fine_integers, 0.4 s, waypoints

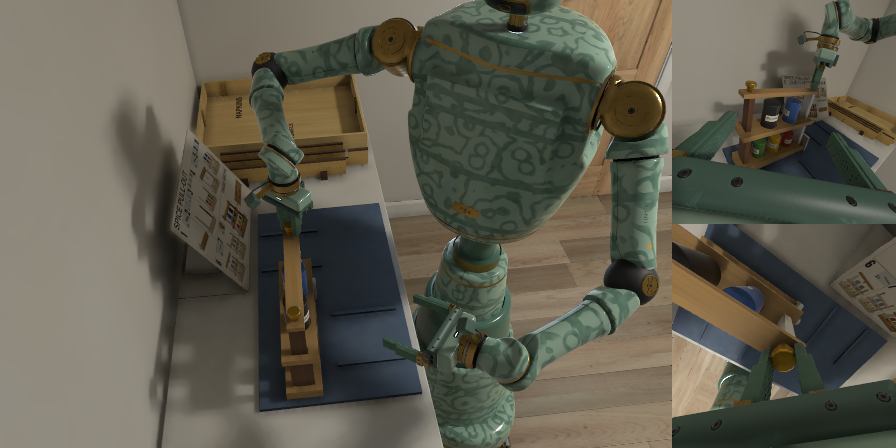R 346 -335 310, -1 -1 -100, -7 -100 1, 26. L 454 19 330, 0 -99 -11, -100 0 -1, 110. Base. Camera 1071 305 1250, -58 -41 -70, -55 84 -3
34646,-33463,31033,31333,-1163,-158,2632,45445,1948,33034,12873,-12917,11618,11000,0,0,0

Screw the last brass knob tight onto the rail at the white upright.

34644,-33324,31083,27511,-15381,-148,0,45456,1973,33034,12872,-12917,11620,11000,-1,1,-1
